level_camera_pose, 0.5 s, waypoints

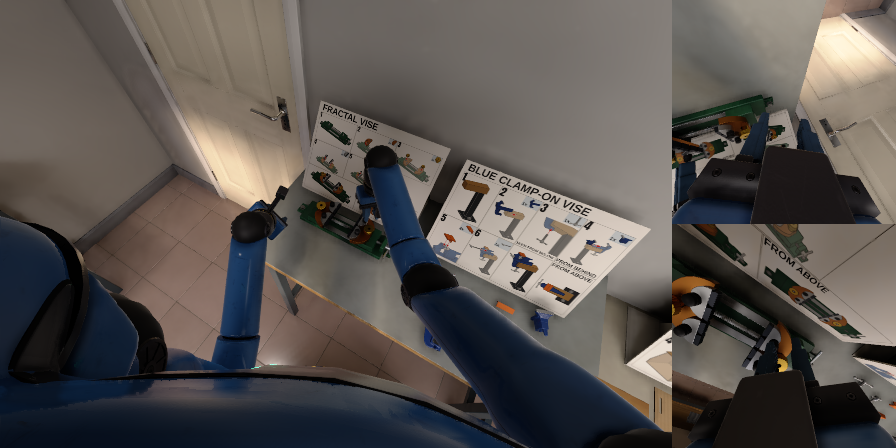R 106 720 494, 0 100 -1, 97 0 24, 22. L -173 687 471, 4 74 67, -70 -46 55, 42. Base. Camera 1716, 0 84 54, 100 0 0
R526680373500600499597500524022 L457672368504574567430454555042 B500500500

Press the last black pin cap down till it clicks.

R526681374500600499597500524022
